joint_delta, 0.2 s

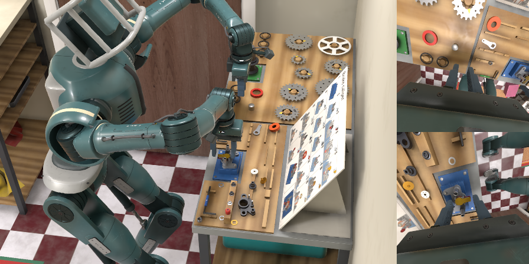R joints 110 13 -115 103 -73 67 -7, 393 -6 57, -1 1 -100, -100 2 1, 47. L joints 108 55 -105 113 -80 87 56, 418 232 111, -1 0 -100, -1 -100 0, 21. Torso joints 362. Base. Camera 630 -1411 1428, -16 73 -67, 98 17 -5

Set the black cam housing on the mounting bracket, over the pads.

R513507511502514514499500
